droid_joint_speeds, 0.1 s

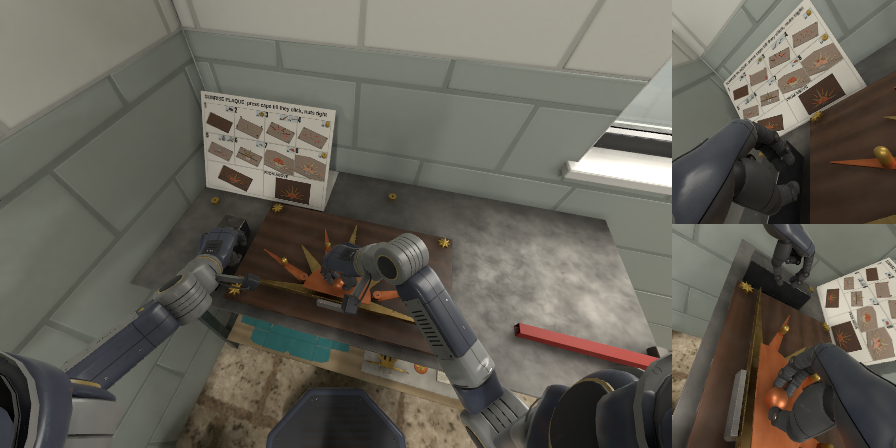R joints 37 12 -66 109 23 -78 -18, 391 -6 85, 0 0 -100, 61 79 0, 19, tips 15 28 124, 23 64 126, 5 61 125, -10 43 56, -22 42 51. L joints 93 49 -123 112 -13 -41 64, 475 247 92, 40 2 -92, -92 0 -40, 19, tips 15 -30 125, 24 -64 125, 6 -64 125, -10 -40 66, -22 -39 60. Torso joints 630. Base. Head 0 53. Camera 107 1 684, 60 0 -80, 0 -100 0

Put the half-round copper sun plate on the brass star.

[0.11, -0.15, -0.03, -0.04, -0.04, 0.14, -0.22, 0.95, 0.000, 0.000, 0.000, 0.000, 0.000, 0.000, 0.000, 0.000, 0.000, 0.000, 0.000, 0.000, 0.000, 0.000, 0.000, 0.00, 0.00, 0.00, 0.00, 0.00, 0.00, 0.00, 0.80, 0.000, 0.000, 0.000, 0.000, 0.000, 0.000, 0.000, 0.000, 0.000, 0.000, 0.000, 0.000, 0.000, 0.000, 0.000, 0.000, 0.000, 0.000, 0.00, 0.00, 0.00]
